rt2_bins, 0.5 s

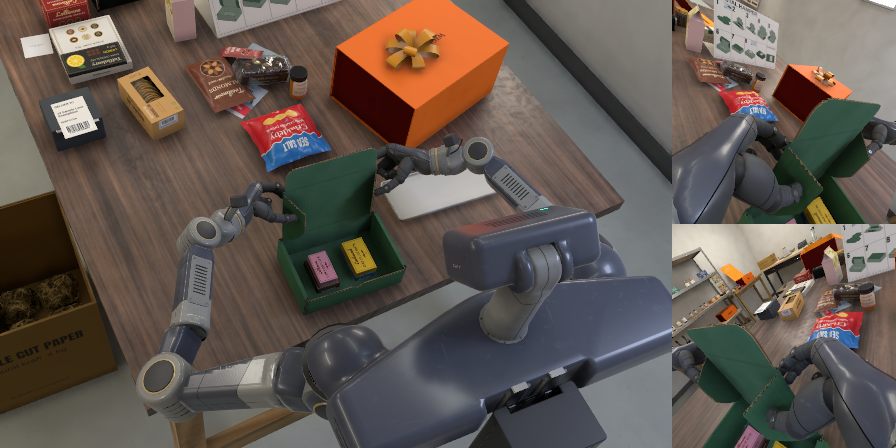R 565 -94 178, -22 87 -44, 97 24 0, 37, tips 14 19 124, 24 70 125, 6 71 125, -10 41 66, -22 39 60. L 560 97 179, -20 -87 -44, -97 23 0, 35, tips 15 -20 125, 23 -69 126, 6 -71 126, -10 -40 66, -21 -40 59. Base. Camera -299 502 1496, 49 -30 -82, -39 -91 10

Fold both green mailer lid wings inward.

0 130 143 127 128 128 101 179 128 128 128 128 122 128 128 122 128 128 128 128 128 128 128 131 113 127 127 127 154 183 128 128 128 128 129 128 128 136 128 128 128 128 128 128 128 128 128 128
